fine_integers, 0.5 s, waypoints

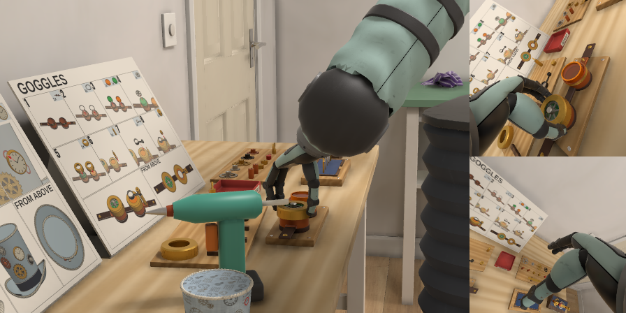R 404 2 407, 0 0 -100, 100 0 0, 81, tips 13 -10 103, 18 89 104, 3 90 105. L 335 172 51, 0 0 -100, -99 11 0, 49, tips 13 -9 104, 20 -70 105, 5 -70 105. Camera -214 1082 374, 57 -79 -22, -81 -58 -3
40431,203,40678,22201,22216,31,8060,1259,-1034,10330,1783,8897,10428,338,8962,10529,33458,17167,5072,-20951,23325,6,4882,1259,-890,10428,1979,-7040,10534,514,-7023,10498

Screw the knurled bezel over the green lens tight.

40521,179,40631,22206,22217,16,8060,1258,-1031,10331,1784,8896,10429,337,8961,10529,33358,17151,4943,-6820,30756,-26,3382,1378,-2219,10335,1961,-6354,10442,513,-6329,10399
